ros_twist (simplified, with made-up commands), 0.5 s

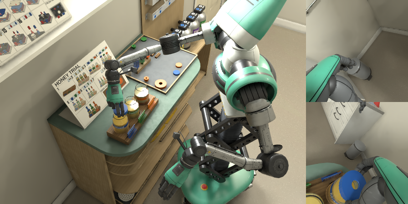R 570 52 982, 0 0 -100, -10 100 0, 65, tips 15 6 124, 24 86 125, 7 85 125, -10 43 56, -22 42 51. L 351 455 969, -1 1 -100, -82 -57 0, 96, tips 15 12 123, 21 -106 124, 4 -106 125, -12 -107 122, -28 -104 102. Base. Camera 448 1001 2083, -3 -67 -74, -100 5 -1

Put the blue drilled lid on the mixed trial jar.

right_twist: {linear: {x: 0.006, y: 0.015, z: -0.013}, angular: {x: -0.01, y: 0.00, z: 0.02}}
right_gripper: {position: 0.050}
right_thumb: {thumb_x: 0.000, thumb_y: 0.000, thumb_z: 0.000}
right_index: {index_x: 0.000, index_y: 0.000, index_z: 0.000}
right_middle: {middle_x: 0.000, middle_y: 0.000, middle_z: 0.000}
right_ring: {ring_x: 0.000, ring_y: 0.000, ring_z: 0.000}
right_little: {little_x: 0.000, little_y: 0.000, little_z: 0.000}
left_twist: {linear: {x: 0.000, y: 0.000, z: 0.000}, angular: {x: 0.00, y: 0.00, z: 0.00}}
left_gripper: {position: 0.096}
left_thumb: {thumb_x: 0.000, thumb_y: 0.000, thumb_z: 0.000}
left_index: {index_x: 0.000, index_y: 0.000, index_z: 0.000}
left_middle: {middle_x: 0.000, middle_y: 0.000, middle_z: 0.000}
left_ring: {ring_x: 0.000, ring_y: 0.000, ring_z: 0.000}
left_little: {little_x: 0.000, little_y: 0.000, little_z: 0.000}
cmd_vel: {linear: {x: 0.000, y: 0.000}, angular: {z: 0.000}}
